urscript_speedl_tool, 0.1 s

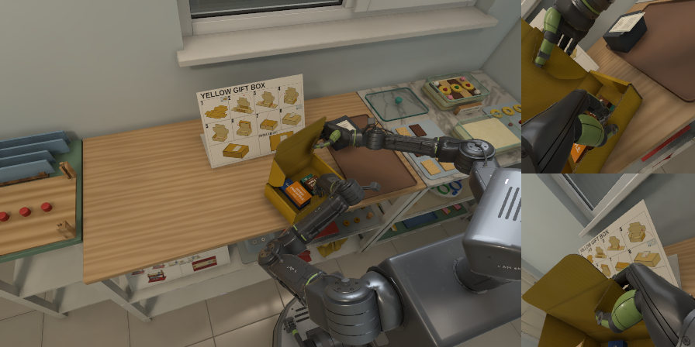R 244 788 712, -87 21 -44, -46 -1 89, 25, tips 15 19 124, 21 55 125, 4 62 125, -12 57 122, -28 60 110. L 314 922 571, 0 100 2, 20 2 -98, 0, tips 20 -41 124, 23 -54 125, 8 -49 124, -12 -44 119, -28 -50 109. Base. Camera 980, 6 82 58, 100 -7 0

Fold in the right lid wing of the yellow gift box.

speedl(in_tool([0.000, 0.009, 0.003, 0.00, 0.00, 0.00]), a=5) # right
rq_move(255) # right
set_thumb([0.015, 0.090, -0.062]) # right
set_index([-0.003, -0.053, -0.034]) # right
set_middle([0.000, -0.021, -0.015]) # right
set_ring([0.009, -0.039, -0.016]) # right
set_little([0.005, -0.015, -0.007]) # right
speedl(in_tool([0.000, 0.000, 0.000, 0.00, 0.00, 0.00]), a=5) # left
rq_move(255) # left
set_thumb([0.000, 0.000, 0.000]) # left
set_index([0.000, 0.000, 0.000]) # left
set_middle([0.000, 0.000, 0.000]) # left
set_ring([0.000, 0.000, 0.000]) # left
set_little([0.000, 0.000, 0.000]) # left
set_base([0.000, 0.000, 0.00])
